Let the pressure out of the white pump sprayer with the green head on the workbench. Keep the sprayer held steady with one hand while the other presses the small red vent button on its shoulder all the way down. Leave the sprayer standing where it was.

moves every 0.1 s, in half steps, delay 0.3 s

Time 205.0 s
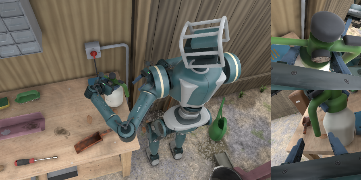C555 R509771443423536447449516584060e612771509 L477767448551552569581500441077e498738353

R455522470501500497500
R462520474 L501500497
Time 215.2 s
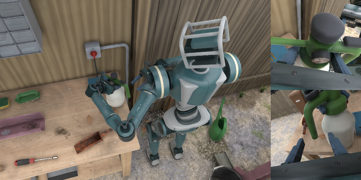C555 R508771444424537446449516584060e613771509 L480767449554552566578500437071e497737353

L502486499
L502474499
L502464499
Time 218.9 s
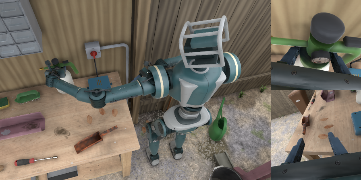C555 R508771444424537446449516584060e613771509 L386767474487552585599499516071e461730395

hold
hold
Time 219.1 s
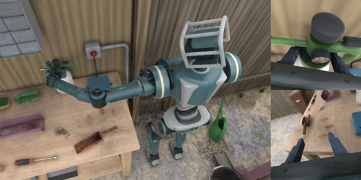C555 R508771444424537446449516584060e613771509 L387767474487551585599500516071e461730395

L499496498500500500500
hold
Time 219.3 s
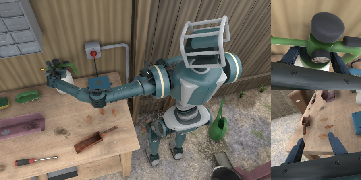C555 R508771444424537446449516584060e613771509 L387767474487551585599500516071e461730395

hold
hold
L501494497
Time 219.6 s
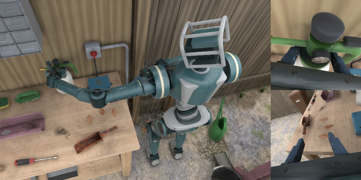C555 R508771444424537446449516584060e613771509 L387767474487551585599500516071e461730394

hold
hold
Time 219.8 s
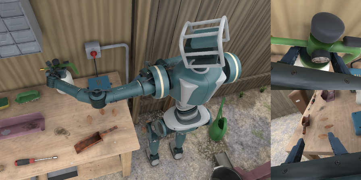C555 R508771444424537446449516584060e613771509 L387767474487551585599500516071e461730394

hold
L502494499502500499522
L503498501500500500500
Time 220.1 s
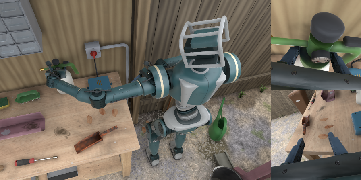C555 R508771444424537446449516584060e613771509 L387767474487551585599500516071e461730394

hold
L500506500
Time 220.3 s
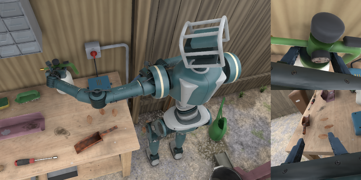C555 R508771444424537446449516584060e613771509 L387766474487551585599499516076e461730394

hold
L501500491
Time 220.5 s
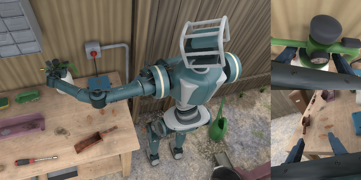C555 R508771444424537446449516584060e613771509 L387767474487551585599500516093e461730394

L501496480497500499500
L504484464
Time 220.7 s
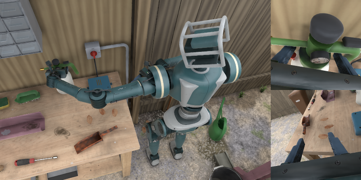C555 R508771444424537446449516584060e613771509 L387767474487551585599500516093e461730394

L509472450
L511462438
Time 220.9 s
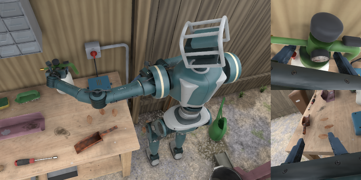C555 R508771444424537446449516584060e613771509 L387766472487552584599499516093e462730393

L511458432
L510460436
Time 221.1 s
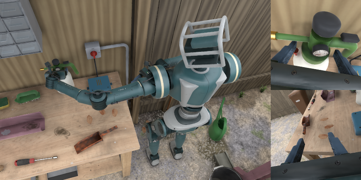C555 R508771444424537446449516584060e613771509 L388764467487552584599499516093e463729389

L510464443
L510470452
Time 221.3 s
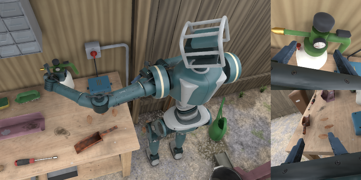C555 R508771444424537446449516584060e613771509 L389759460487552584599499516093e466729385

L506476459
L503484475
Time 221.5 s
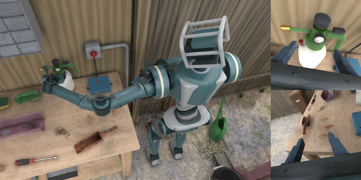C555 R508771444424537446449516584060e613771509 L390755454487552584599499516093e468728381

hold
L502498499
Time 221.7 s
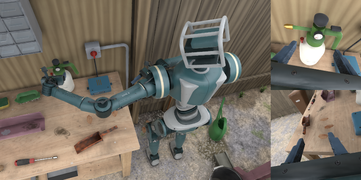C555 R508771444424537446449516584060e613771509 L391752449487552584599499516093e469727379

L500500500
hold
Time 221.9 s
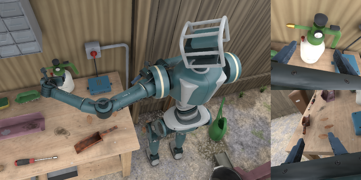C555 R508771444424537446449516584060e613771509 L391751448487552584599499516093e470727378

hold
hold
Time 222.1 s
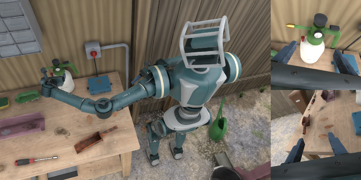C555 R508771444424537446449516584060e613771509 L391751448487552584599499516093e470727378

hold
hold
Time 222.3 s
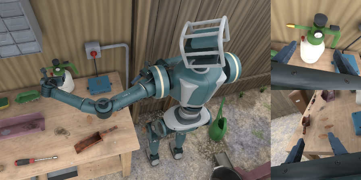C555 R508771444424537446449516584060e613771509 L391751448487552584599499516093e470727378

hold
hold
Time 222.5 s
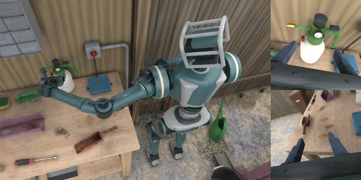C555 R508771444424537446449516584060e613771509 L391751448487552584599499516093e470727378

hold
hold
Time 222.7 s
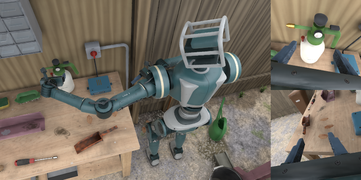C555 R508771444424537446449516584060e613771509 L391751448487552584599499516093e470727378

done
